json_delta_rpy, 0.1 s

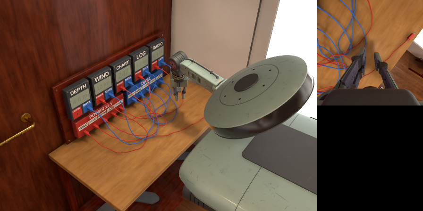R 666 -489 940, 8 -24 -97, -83 -55 7, 20. Base. Camera -33 556 1832, 50 -62 -61, -78 -63 0

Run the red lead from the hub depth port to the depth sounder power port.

{"arm": {"position": {"x": -15.2, "y": -17.8, "z": -4.1}, "rotation": {"roll": 0.4, "pitch": -0.9, "yaw": -5.6}}}
